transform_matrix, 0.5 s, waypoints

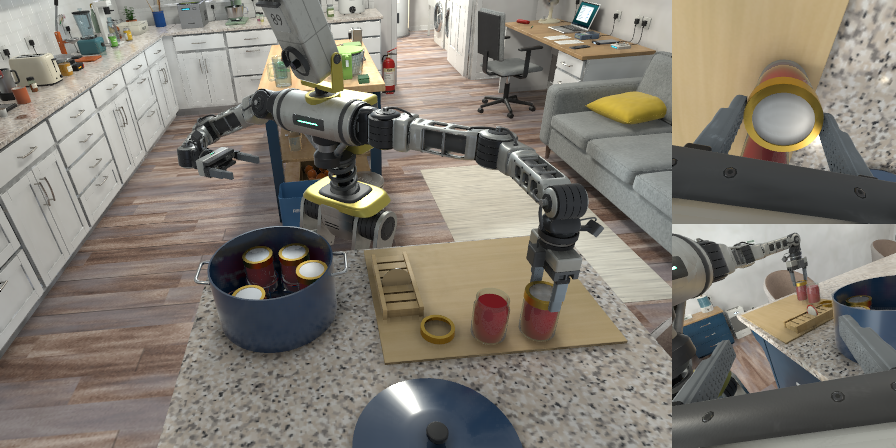R 298 -92 1129, -16 99 0, 99 16 1, 104. L 234 728 1026, 1 1 -100, 73 68 1, 72. Base. Camera 1036 888 1664, -64 -56 -53, -63 78 -7
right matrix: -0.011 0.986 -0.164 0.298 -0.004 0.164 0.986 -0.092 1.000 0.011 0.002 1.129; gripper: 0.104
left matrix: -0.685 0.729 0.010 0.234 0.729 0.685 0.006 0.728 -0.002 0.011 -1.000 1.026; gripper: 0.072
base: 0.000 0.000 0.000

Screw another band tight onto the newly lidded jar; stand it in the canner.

right matrix: -0.002 0.985 -0.172 0.298 -0.003 0.172 0.985 -0.091 1.000 0.003 0.003 1.130
left matrix: -0.052 0.999 0.001 0.232 0.999 0.052 0.003 0.729 0.002 0.002 -1.000 1.022; gripper: 0.062
